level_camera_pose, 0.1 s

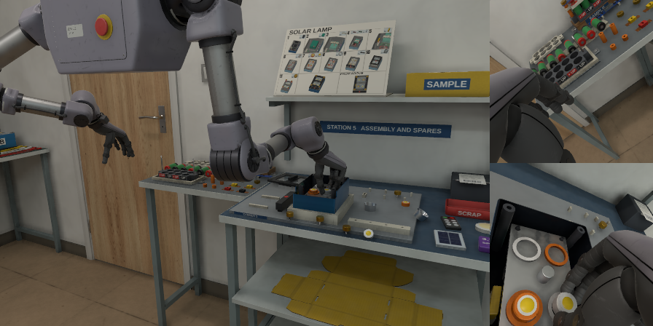R 246 359 1110, -3 100 2, 85 2 53, 18, tips 15 31 124, 22 64 125, 5 62 125, -12 43 56, -28 40 50. L -460 273 1283, 0 100 0, -48 0 -88, 96, tips 15 12 123, 26 -105 124, 5 -106 125, -16 -106 122, -40 -102 103. Base. Camera 451, -1 23 97, 100 3 0
R562590527497600502585502553018t500500500i500500500m500500500r500500500l500500500 L385568571500600500452500412096t500500500i500500500m500500500r500500500l500500500 B500500500

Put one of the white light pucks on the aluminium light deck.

R562589527496600502585502553003t501512497i500494498m500496499
